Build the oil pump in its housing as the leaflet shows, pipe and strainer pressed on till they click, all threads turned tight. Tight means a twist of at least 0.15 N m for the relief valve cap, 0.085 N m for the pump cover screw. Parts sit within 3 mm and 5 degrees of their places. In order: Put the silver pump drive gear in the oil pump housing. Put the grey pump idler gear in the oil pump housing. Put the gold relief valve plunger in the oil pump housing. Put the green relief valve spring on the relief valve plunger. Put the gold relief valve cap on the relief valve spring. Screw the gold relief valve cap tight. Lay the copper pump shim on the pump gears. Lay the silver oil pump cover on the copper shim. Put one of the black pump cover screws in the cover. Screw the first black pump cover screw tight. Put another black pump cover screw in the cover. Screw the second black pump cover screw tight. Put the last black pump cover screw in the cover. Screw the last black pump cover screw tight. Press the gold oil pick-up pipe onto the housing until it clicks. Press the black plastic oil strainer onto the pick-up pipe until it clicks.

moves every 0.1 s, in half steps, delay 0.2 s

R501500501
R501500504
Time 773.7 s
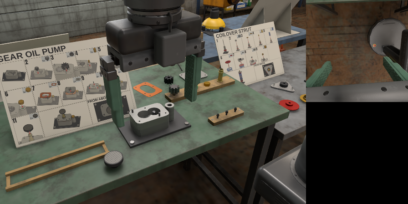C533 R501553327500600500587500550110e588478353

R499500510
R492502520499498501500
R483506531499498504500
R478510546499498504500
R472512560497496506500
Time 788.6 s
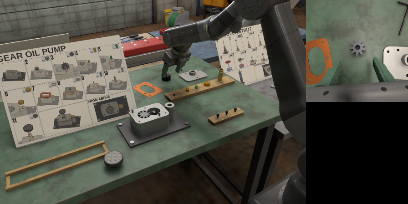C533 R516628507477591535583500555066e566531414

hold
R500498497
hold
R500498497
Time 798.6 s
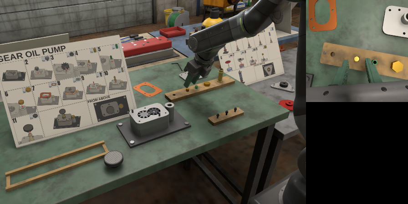C533 R534627481473591530574500567034e581517396

R500500497
hold
R500498497
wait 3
R496516504
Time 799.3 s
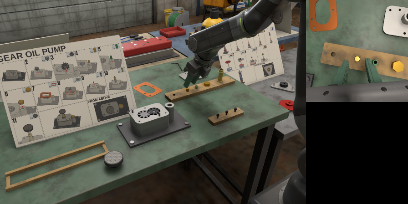C533 R534627481473591530574500567034e581517396

R490532510
R490534510
R493522507
R497510503
hold
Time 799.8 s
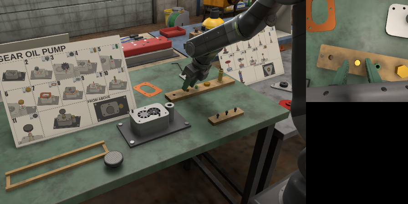C533 R532633483473592530574500567034e577520401

hold
R501498499500500500473
hold
hold
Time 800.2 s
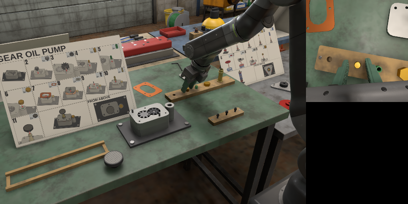C533 R532634483473592530574500567034e577520401

hold
hold
hold
hold
hold
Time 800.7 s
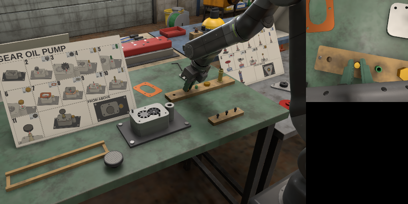C533 R532634483473592530574500567013e577520401

R501478499
R500456494
R494442477500498500500
R482440458500496500500
R472448437500494500500
R466458420500492500500
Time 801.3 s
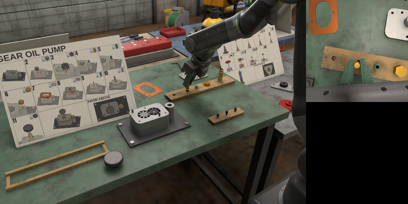C533 R531625480473592530574500568013e581516394

R464466414499490501500
R462470413499490501500
R462472413499490501500
R462474410500490500500
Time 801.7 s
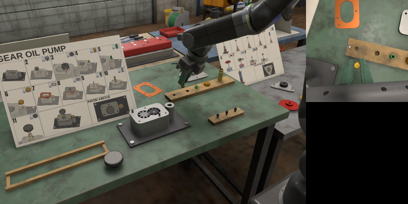C533 R523616463471591528570500572013e586512382

R462480410500490500500
R464488414499490501500
R471506430499492501500
R478520451499494501500
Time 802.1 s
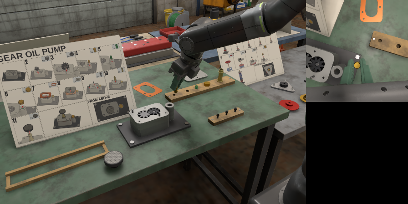C533 R515612444469591526564499577013e590510373

R488518475
hold
R503500500
hold
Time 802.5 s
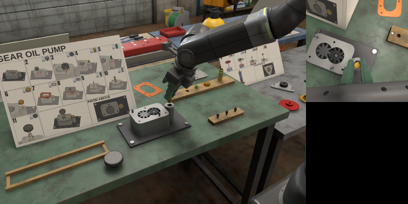C533 R510614435468591525562500579013e589510372

hold
hold
hold
R501500501
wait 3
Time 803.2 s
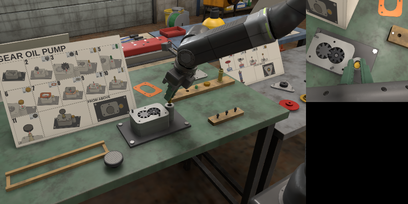C533 R511615436468591525562501579013e589510372

R501506499
R501514499
R500518500
R500516500
R503516500
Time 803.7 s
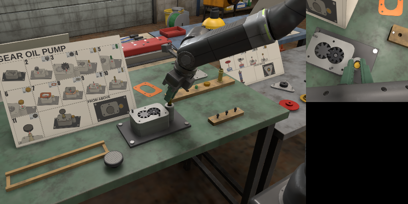C533 R511617436468591525562500579013e588511373

R503514500
R501508499
R501502499
hold
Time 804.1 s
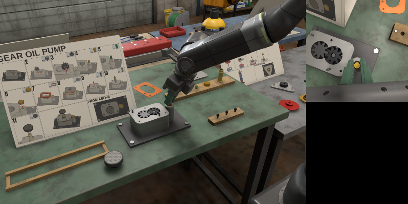C533 R511620436468591525562500579013e586511374

hold
R500498500500500500513
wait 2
R503500500
hold
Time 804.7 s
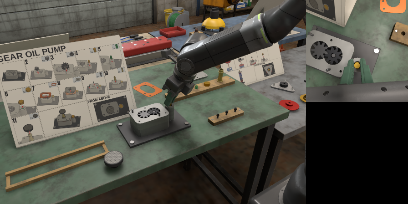C533 R510620436468591525562500579026e586511374

hold
hold
R514478520501504499500
R533462543500506497508
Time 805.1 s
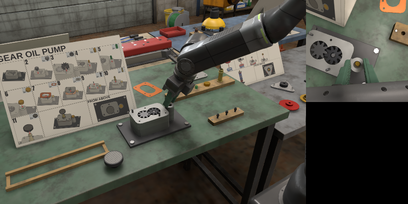C533 R511620436468591525562500579026e586511374

R550470566500510500500
R562492583500514500500
R566506590500514500500
R568512591500514500500
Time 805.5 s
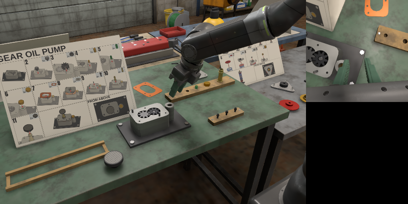C533 R518615446470592526566500575034e589510374

R568514591501514499500
R568516591501514499500
R563522590500514500500
R556528588501514501500
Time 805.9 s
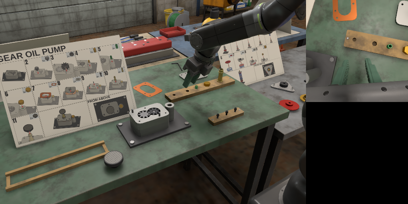C533 R535618468473592529574500567034e588512384

R542538574503510500500
R525542555501508499500
R510526530
R504508510
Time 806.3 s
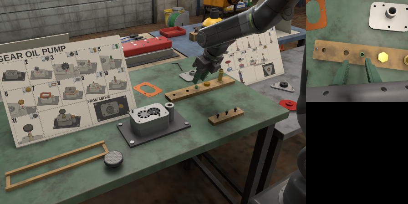C533 R544626484475592531579500561034e585516397

R501498499
hold
hold
hold
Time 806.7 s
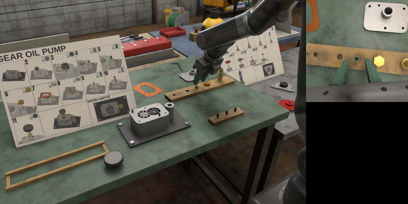C533 R544627486476592532580500561034e584517398

R500498497
hold
R500498497
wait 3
R496516504
R492532511
R492534511
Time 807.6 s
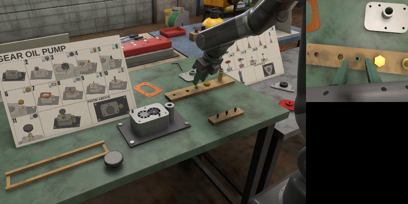C533 R543628486476592532580500561034e583517399

R493524507
R497510503
hold
hold
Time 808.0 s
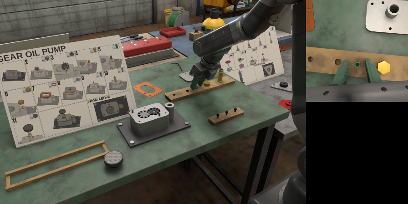C533 R542634488476592532580500561034e580520403

R501500499500500500474
hold
hold
hold
hold
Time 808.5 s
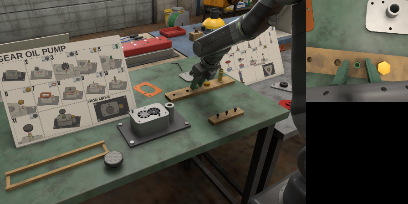C533 R542634488476592532580500561032e580520403

hold
hold
R500498497501500501496
hold
R501498499500500500500
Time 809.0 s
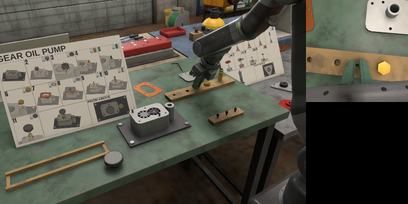C533 R542634488476592532580500561011e581520403

hold
hold
R500474497
R498448493
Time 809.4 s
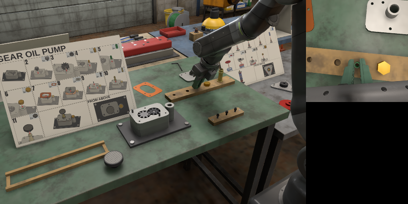C533 R542634488476592532580500561011e581520403

R484436471500496500500
R468440444500492500500
R455450423500488500500
R449460412500488500500
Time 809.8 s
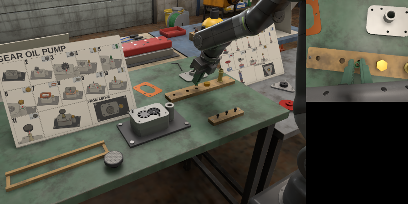C533 R541626486475592532579500561011e583517398

R448470407499488499500
R446472406500486500500
R446474406500486500500
R446476406499486501500
